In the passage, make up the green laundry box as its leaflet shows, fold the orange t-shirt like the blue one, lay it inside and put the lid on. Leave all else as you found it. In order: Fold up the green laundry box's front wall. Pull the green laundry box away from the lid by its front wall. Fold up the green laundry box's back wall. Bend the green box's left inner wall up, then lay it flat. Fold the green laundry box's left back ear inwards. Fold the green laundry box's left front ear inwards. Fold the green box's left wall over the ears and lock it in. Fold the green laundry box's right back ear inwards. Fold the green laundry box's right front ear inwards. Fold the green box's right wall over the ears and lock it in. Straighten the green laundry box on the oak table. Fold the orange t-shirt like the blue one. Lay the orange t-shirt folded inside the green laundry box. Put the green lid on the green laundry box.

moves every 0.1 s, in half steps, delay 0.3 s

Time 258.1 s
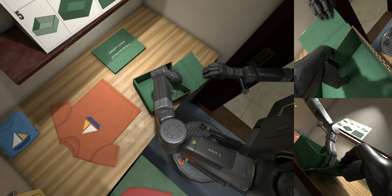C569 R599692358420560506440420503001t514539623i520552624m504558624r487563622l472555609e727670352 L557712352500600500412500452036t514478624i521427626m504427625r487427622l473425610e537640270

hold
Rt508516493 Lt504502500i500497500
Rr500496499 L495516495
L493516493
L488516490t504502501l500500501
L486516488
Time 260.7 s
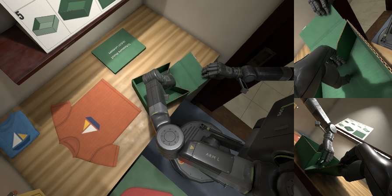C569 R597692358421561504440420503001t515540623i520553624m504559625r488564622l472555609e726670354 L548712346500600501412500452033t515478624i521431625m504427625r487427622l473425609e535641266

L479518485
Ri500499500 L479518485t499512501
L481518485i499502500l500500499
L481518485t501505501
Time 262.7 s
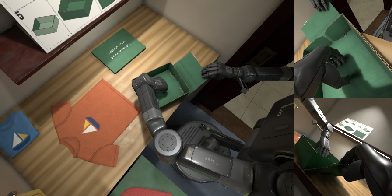C569 R597692358421561504440420503001t516540623i521553625m505558625r488564622l472555609e726670354 L536712340500600501412500452040t516482624i521425625m504428625r487427622l473425609e533641262

L481518485t499503501i500508500
L481518483t499504500
L481518483t499502500i499509499
L481518485t499502500i499509498
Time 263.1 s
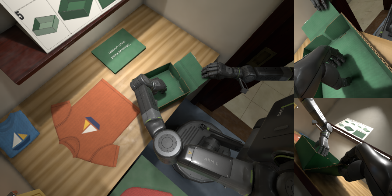C569 R597692358421561504440420503001t516540623i521553625m505558625r488564622l472555609e726670354 L534712339500600500412500452042t516483625i522424626m504428625r487427622l473425609e533641261

L481518485t499501500i499510498
hold
R500496500 Lt499505501
Li500497500
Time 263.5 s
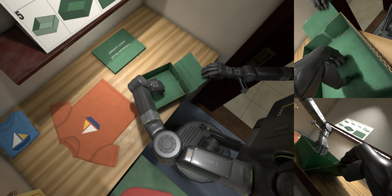C569 R597692358420560504440420503001t516540623i521553625m505558625r488564622l472555609e726670354 L532712338501600500412501452036t515480624i521429625m504428625r487427622l473425609e533641261

Li500495501
Li500495501
L494524491
L495528493i501496501
L495530493t499508502m500502501
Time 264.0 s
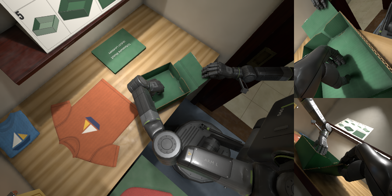C569 R597692358420560504440420503001t516540623i521553625m505559625r488564622l472555609e726670354 L531712337500600500412500452034t515477624i521431625m504426625r487427622l473425609e533641261

Li500495501m500502501
Ri500499499 Lt498509502i500495501
Lt498510501
hold
Lt498511500i500496500
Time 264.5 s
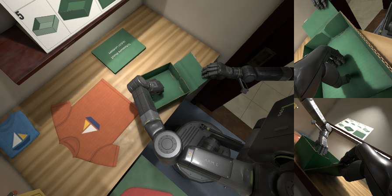C569 R597692358420560504440420503001t515540623i521553625m505559625r488565622l472555609e726670354 L531712337500600501412500452033t516476624i521429625m504427625r487427622l473425609e533641261

Ri500499500 Lm500501500
Rr500495498 Lt497511501i500495501
hold
Re503508483
Li500494501
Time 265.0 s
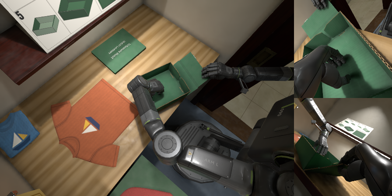C569 R597692358421561504440420503001t516540623i521553624m505559625r488565622l472555609e726670354 L531712338500600501412500452034t516477624i521429625m504428625r487427622l473425609e533641261

Re503510479 Lt497511501
hold
Re503508481 Lt497512501i500494501
Li500493501
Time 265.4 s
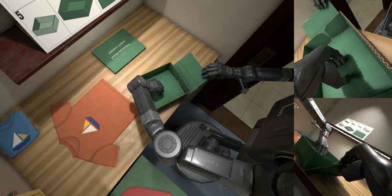C569 R597692358421561504439420503001t516540623i521553625m505559625r488565622l472555609e726671352 L531712337500600501412500452034t516477624i521429625m504428625r487427622l473425609e533641261

Lt496512501m500500501
Re502504486
Lt496513501
Re501508484
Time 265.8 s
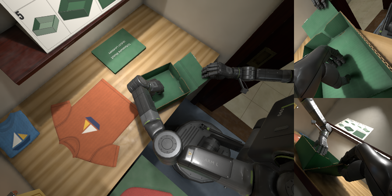C569 R597692358420560504440420503001t516540623i521553624m505559625r488565622l472555609e726673350 L531712337500600501412500452034t516477624i521429625m504428625r487427622l473425609e533641261

Li500493501
Re502508486
L494528491t496513501i500492501
Re501506482 Lt496514501m500499500
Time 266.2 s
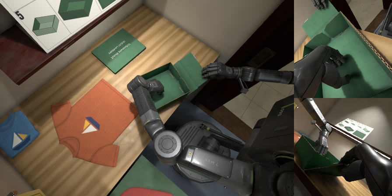C569 R597692358420560504440420503001t516540623i521553624m505559625r488565622l472555609e726674348 L531712337500600501412501452034t516477624i521428625m504428625r487427622l473425609e533641261

Re501508480
Re500510476
Re500510476
Re497514470
